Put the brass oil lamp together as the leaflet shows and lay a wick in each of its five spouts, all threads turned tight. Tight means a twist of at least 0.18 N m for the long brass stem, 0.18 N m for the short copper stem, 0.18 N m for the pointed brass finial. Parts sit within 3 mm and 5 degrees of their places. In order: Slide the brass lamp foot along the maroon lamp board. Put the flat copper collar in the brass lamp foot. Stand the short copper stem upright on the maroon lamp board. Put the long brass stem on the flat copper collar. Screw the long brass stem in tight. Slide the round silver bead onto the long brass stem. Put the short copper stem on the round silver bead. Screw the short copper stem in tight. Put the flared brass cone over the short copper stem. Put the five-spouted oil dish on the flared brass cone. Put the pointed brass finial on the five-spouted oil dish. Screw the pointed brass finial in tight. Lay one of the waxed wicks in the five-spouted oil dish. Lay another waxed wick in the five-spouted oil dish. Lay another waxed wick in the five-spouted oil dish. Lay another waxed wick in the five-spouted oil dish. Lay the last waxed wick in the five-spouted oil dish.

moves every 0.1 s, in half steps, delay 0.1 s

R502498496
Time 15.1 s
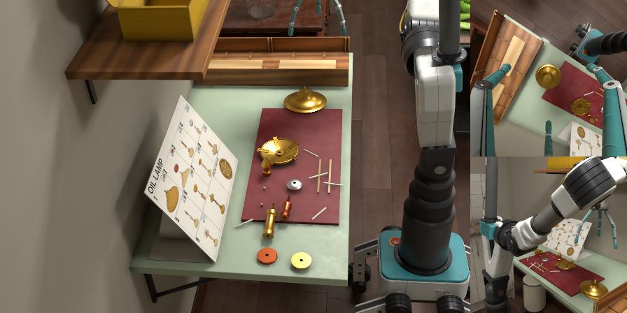C541 R542754697500600500486500401175t500404700i583548700m417548700e625688730

R500500497t500506500i495497500m505497500
R500504497t500512500i490494500m510494500
R498512497t500512500i490494500m510494500
R496524495t500511500i491495500m509495500
R492536493t500511500i490495500m510495500
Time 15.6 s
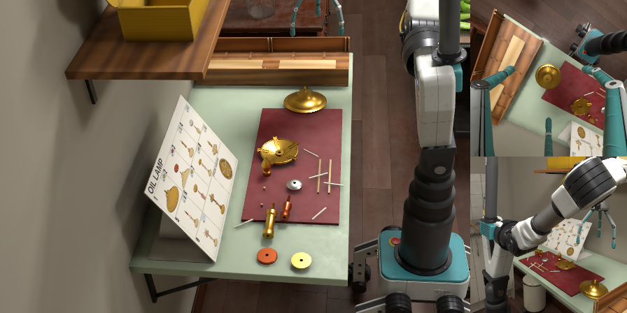C541 R542755697500600500486500401155t500416700i573542700m427542700e624689731

R489548493t500511500i490495500m510495500
R485558491t500511500i491495500m509495500
R481570492t500511500i491494500m509494500
R481580492t500511500i491494500m509494500
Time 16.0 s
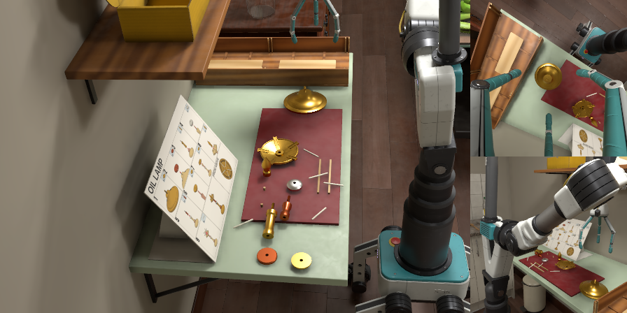C541 R540764697500600500486500401128t500431700i561536700m439536700e620690732

R478586492t500511500i490494500m510494500
R477588490t500511500i490494500m510494500e462524517
R478590489t500511500i490494500m510494500
R478588489t500511500i490494500m510494500
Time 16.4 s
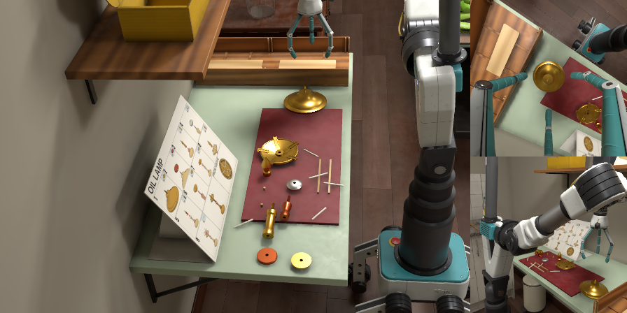C541 R535779696501600500486500401099t500445700i549528700m451528700e613692733

R480586491t500512500i490494500m510494500
R483578491t500512500i490494500m510494500
R487570493t500504499i494497499m506497499
R491558495t500517496i478488495m522488495
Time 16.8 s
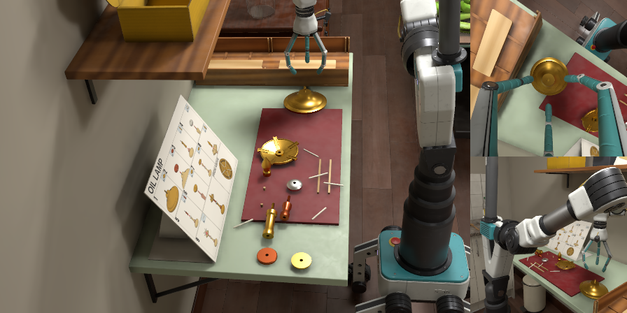C541 R532795694501600500486500401070t500460700i537521700m463521700e605694734

R495546497t500502500i497499500m503499500
R498534497t500513499i486492498m514492498
R500522497t500493502i508505502m492505502
R500512497i506503501
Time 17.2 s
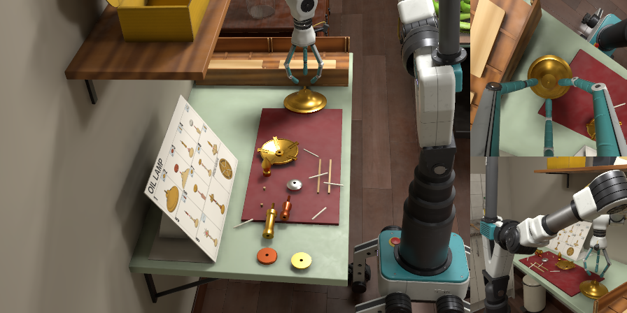C541 R530803694500600500486500401044t500470698i524514698m476514698e602695734

Rm491505502
hold
hold
hold
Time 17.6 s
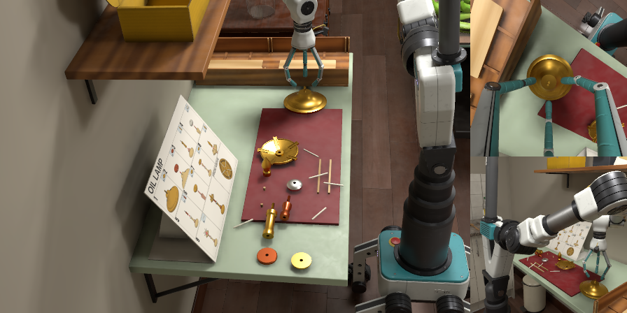C541 R530804694500600500486500401062t500463699i532519699m468519700e601695734

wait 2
R505496496
R505494496
hold
R502496496
hold
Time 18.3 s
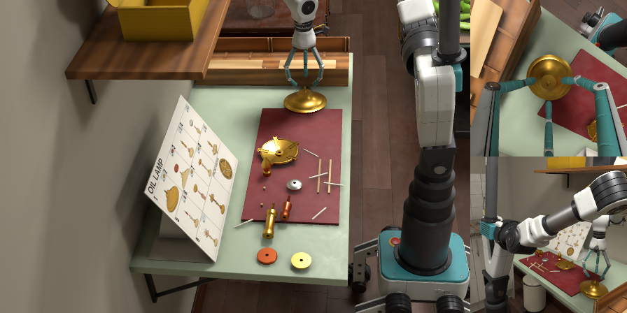C541 R531804694500600500486500401062t500463699i532519699m468519700e602695734

hold
R502500499
R500512497
R500526497
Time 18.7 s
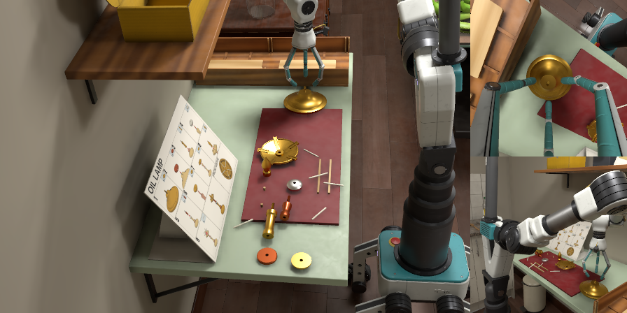C541 R531805694500600500486500401062t500463699i532519699m468519700e601695734

R500544497e482522509
R500556497
R501556492
R499546486
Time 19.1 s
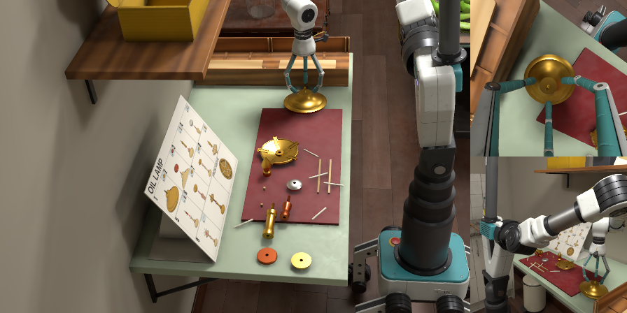C541 R530814694500600500486500401062t500463699i532519699m468519700e597698735

R498526476
R499512470
R498500468
R498498466t500503500
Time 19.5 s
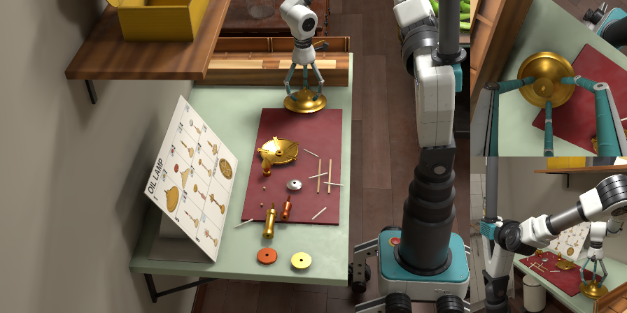C541 R530817690500600500487501401066t500456700i532519699m468519700e591697733

R497498464t500508500
R496498460t500513499
R496498457t500519499
R497498454t500525498
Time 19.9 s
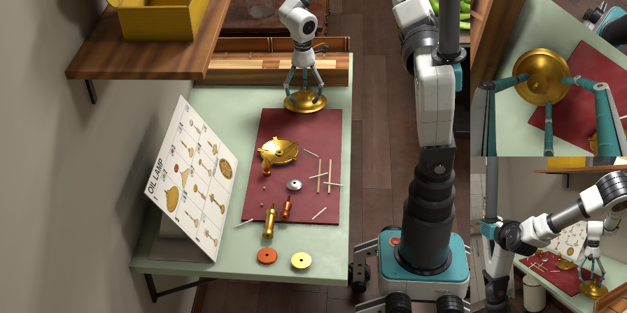C541 R529817686500600502486502401075t500442700i532519699m468519700e587694729

R498496456t500532497
R496496457t500540496
R497496461t500546495
Rt500545495
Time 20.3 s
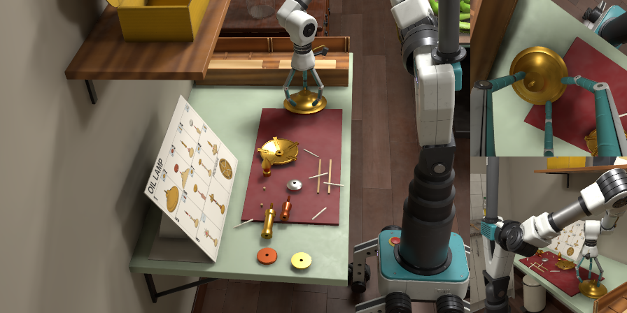C541 R529817683501600502487502401075t500443700i532519699m468519700e583692726

hold
hold
R505502483496500501500
hold
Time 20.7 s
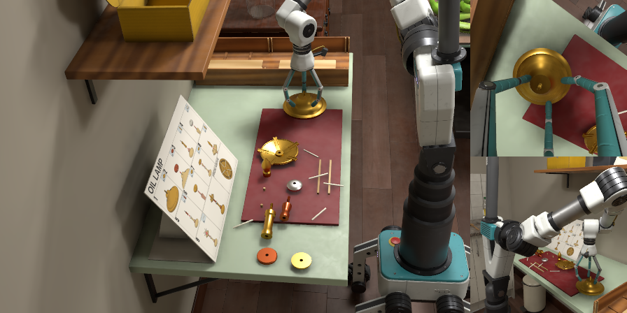C541 R528816681500600503487503401069t500452699i532519699m468519700e583691725

hold
hold
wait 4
R503504478
R503504472
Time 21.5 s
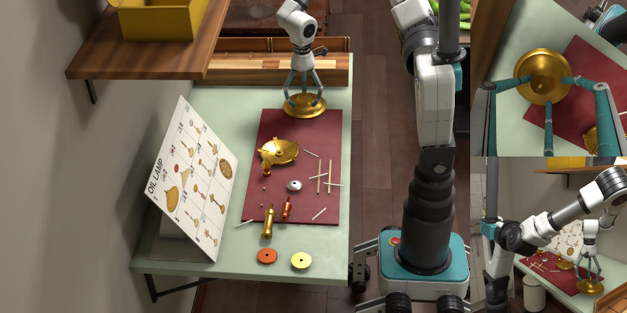C541 R528816682500600503487503401069t500453699i532519699m468519700e583691725

R501502463
R502502458
R500502452
R500502449e489516506
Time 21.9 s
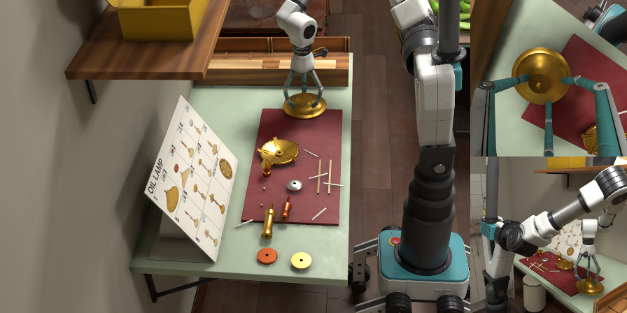C541 R528816679500600503487503401072t500448700i532519699m468519700e580690723

R499502450e489522512
R498502453e492524516
R497502454e491528517
R497502454e491530517
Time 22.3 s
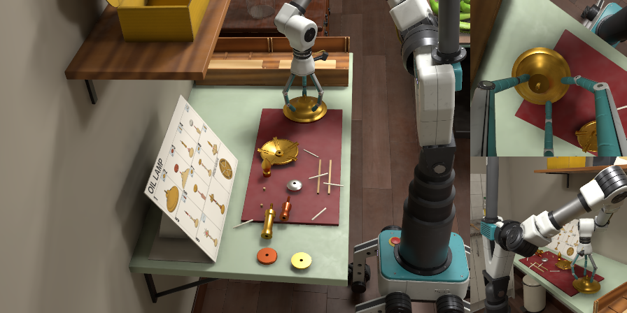C541 R528816674500600503487503401071t500449700i532519699m468519700e576690721

R496500457e495528519
R497500461e496532521
R498500468
hold
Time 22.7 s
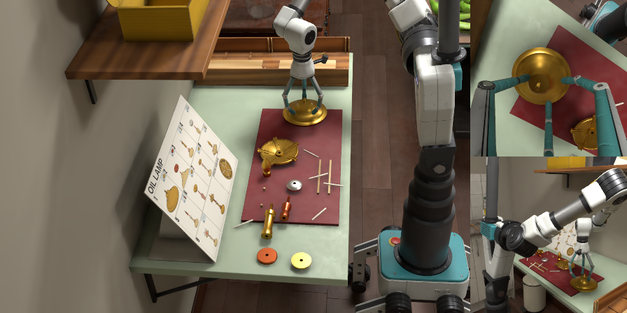C541 R527816670500600503487503401071t500449700i532519699m468519700e574693722

hold
hold
hold
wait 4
R498502476
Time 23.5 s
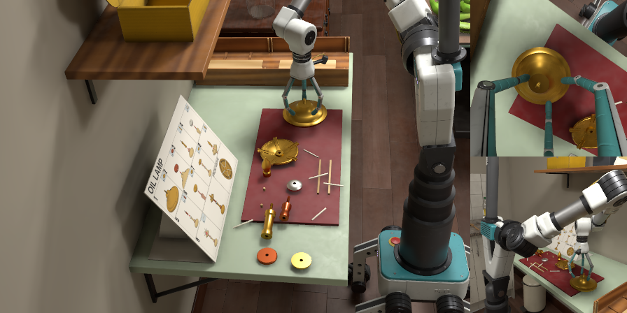C541 R527816670500600503487503401071t500448700i532519699m468519700e574693722

R498502468
R498502458e493516508
R495500453e490522510
R497502451e489526512
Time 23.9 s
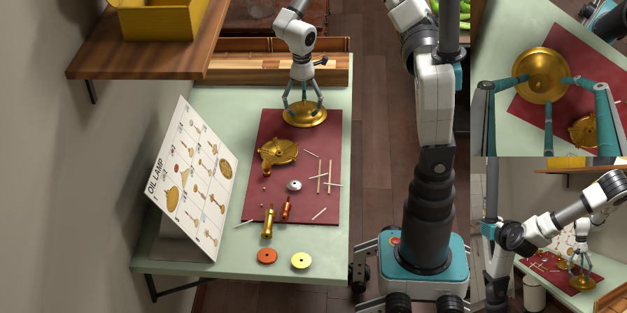C541 R527816667500600503487503401071t500449700i532519699m468519700e572693720

R497502454e488528514
R498502458e491530517
R497500461e494530518
hold
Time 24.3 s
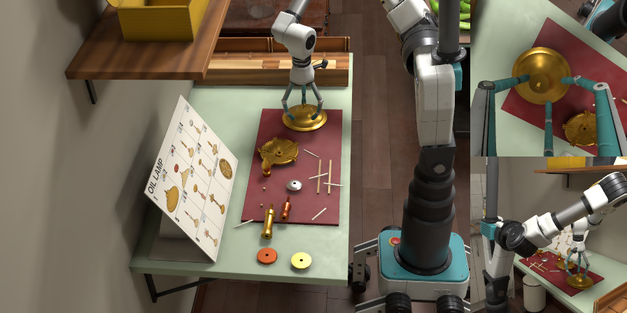C541 R526816663500600503487503401072t500448700i532519699m468519700e568695720

hold
hold
hold
hold
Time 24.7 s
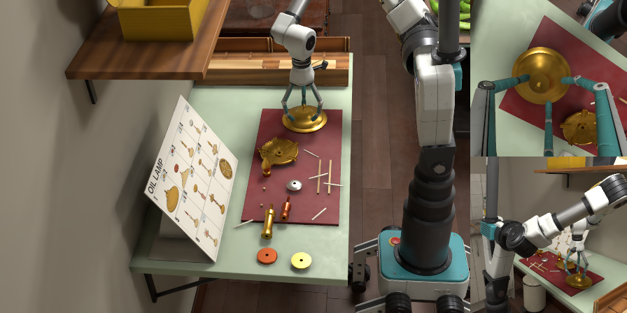C541 R526816662500600503487503401071t500449700i532519699m468519700e568696720

R501502492
R504502505
R505500522
R507492531
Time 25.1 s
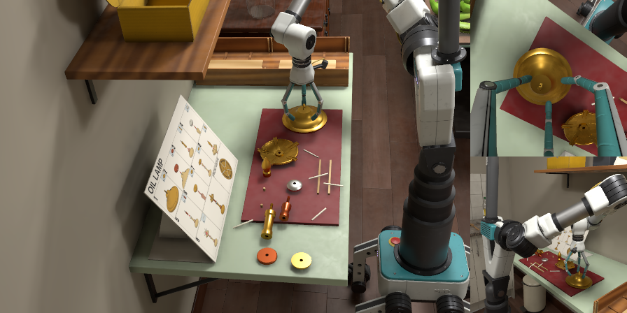C541 R526816664500600502487502401065t500458699i532519699m468519700e570696722

R504464525
R504436515
R502426503t500511498e551498526
R503440500t500491502
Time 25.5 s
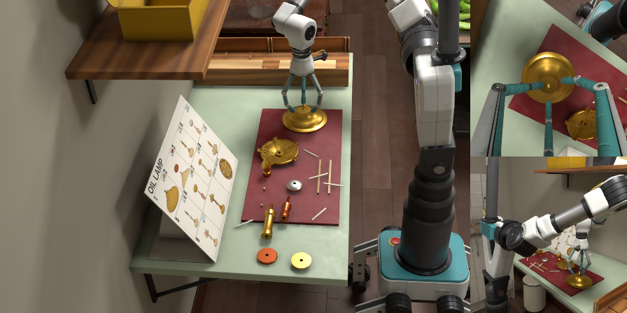C541 R527808667499600500487500401049t500482695i532519699m468519700e579696727

R503466500t500483504
Rt500483503
hold
hold
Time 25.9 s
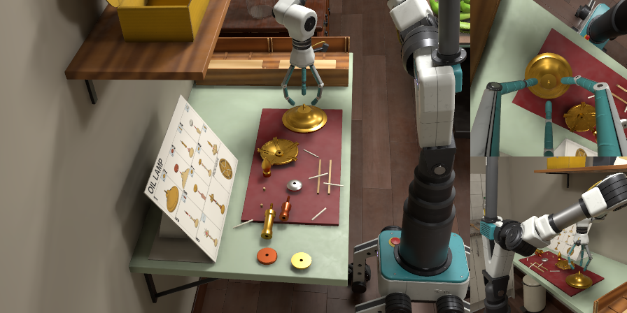C541 R527804667500600500487500401061t500464699i532519699m468519700e582696728

hold
hold
B500502500
B500507500
B499515501
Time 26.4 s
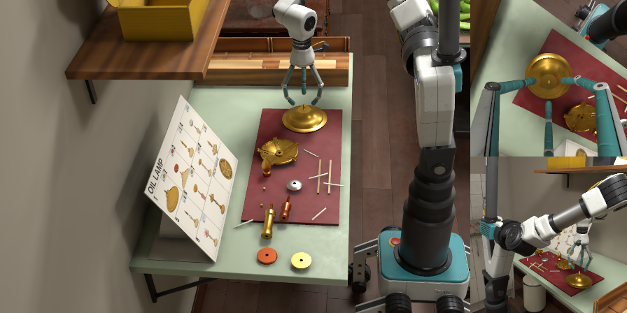C541 R527804667500600500487500401062t500463699i532519699m468519700e581696727

B499523502
R500496490 B499531502
B499538502
B498545502
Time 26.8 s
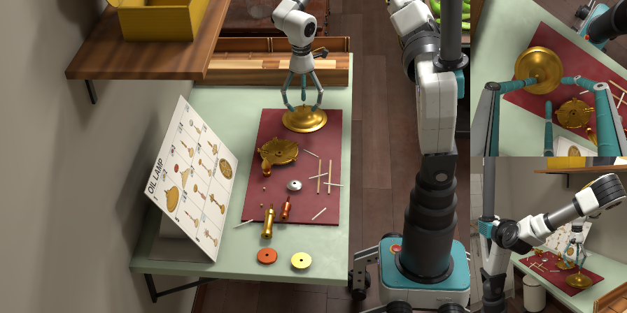C541 R525804654500600500487500401062t500463699i532519699m468519700e578695714

B498551503
B498556503
B498560503
B498564504
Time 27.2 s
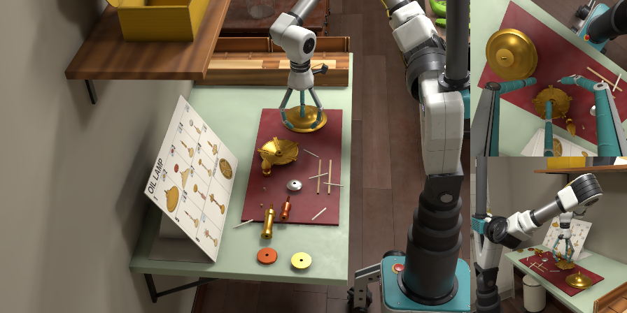C541 R522804629500600500488500401062t500463699i532519699m468519700e575695690

B497568504
B497571504
B497572504
B498573504
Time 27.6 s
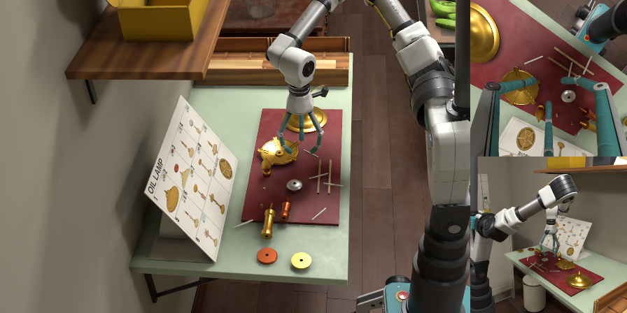C541 R519804598500600500489500401062t500463699i532519699m468519700e572695660

B497572504
B497571504
B497569504
B498567504
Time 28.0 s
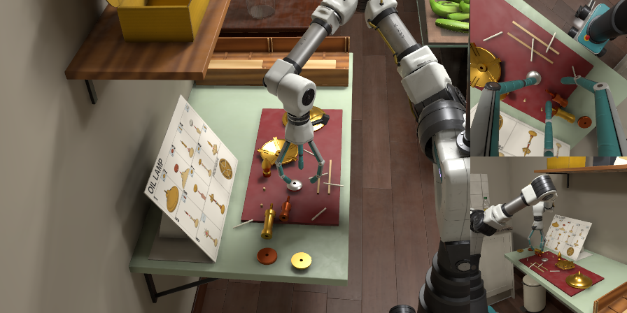C541 R517804567500600500491500400062t500463699i532519699m468519700e569696629

B498563504
B498558503
B498553503
B498547503
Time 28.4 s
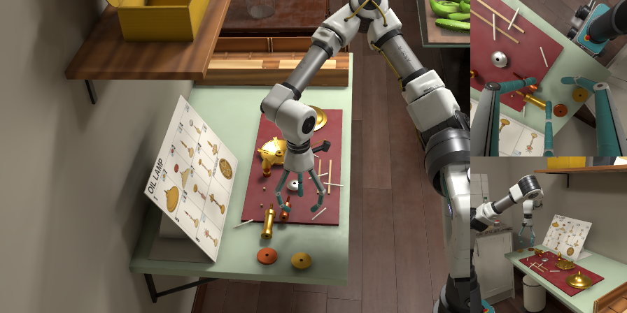C541 R514804540500600500492500400062t500463699i532519699m468519700e566696604

B498541502
B499534502
B499526502
B499518501
